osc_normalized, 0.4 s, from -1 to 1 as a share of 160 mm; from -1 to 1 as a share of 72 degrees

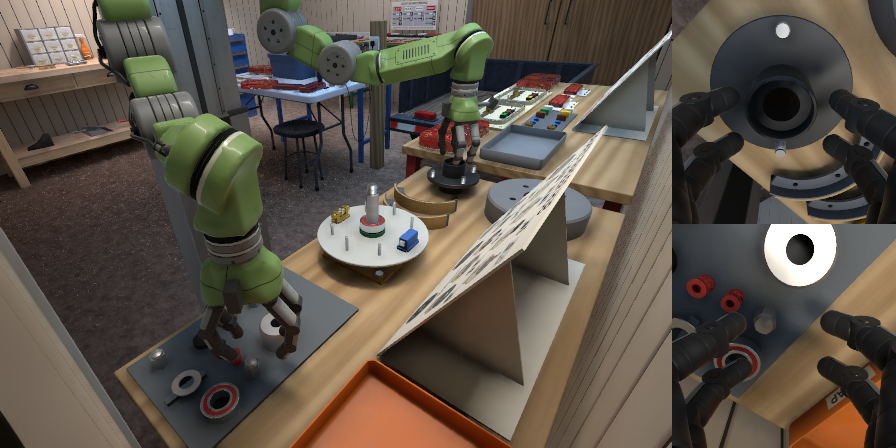R 527 -355 69, 0 0 -100, 77 64 0, 49, tips 19 -33 147, 18 33 146, -18 32 146, -18 -32 147. L 499 344 96, 0 0 -100, 74 -67 0, 60, tips 18 38 147, 18 -38 147, -18 -38 147, -18 38 147. Base. Camera 828 -533 450, -55 65 -53, 78 63 -5

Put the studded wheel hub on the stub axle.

[-0.044, -0.373, -0.112, 0.002, 0.002, -0.349, 0.22, 0.000, 0.000, 0.000, 0.000, 0.000, 0.000, 0.000, 0.000, 0.000, 0.000, 0.000, 0.000, 0.000, -0.003, 0.001, 0.000, 0.000, 0.000, 0.04, 0.000, 0.000, 0.000, 0.000, 0.000, 0.000, 0.000, 0.000, 0.000, 0.000, 0.000, 0.000, 0.000, 0.000, 0.000]
